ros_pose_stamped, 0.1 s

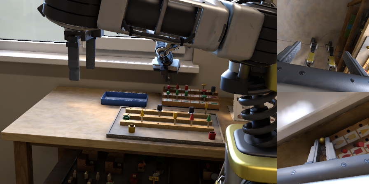R 254 -774 96, -12 -60 -79, -98 20 0, 14. L 399 64 314, 0 0 -100, 0 -100 0, 110. Base. Camera 148 847 502, 14 -95 -28, -99 -16 4
right_pose: {position: {x: 0.2537, y: -0.7736, z: 0.0956}, orientation: {x: 0.599, y: -0.733, z: 0.204, w: 0.248}}
right_gripper: {position: 0.0142}
left_pose: {position: {x: 0.3986, y: 0.0641, z: 0.3139}, orientation: {x: 1.000, y: 0.000, z: 0.000, w: 0.000}}
left_gripper: {position: 0.1100}
base: {forward: 0.0000, left: 0.0000, turn_left: 0.000}

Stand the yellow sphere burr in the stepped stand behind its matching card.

right_pose: {position: {x: 0.2537, y: -0.7737, z: 0.0906}, orientation: {x: 0.599, y: -0.733, z: 0.204, w: 0.247}}
right_gripper: {position: 0.0088}
left_pose: {position: {x: 0.3986, y: 0.0642, z: 0.3139}, orientation: {x: 1.000, y: 0.000, z: 0.000, w: 0.000}}
base: {forward: 0.0001, left: 0.0000, turn_left: 0.000}
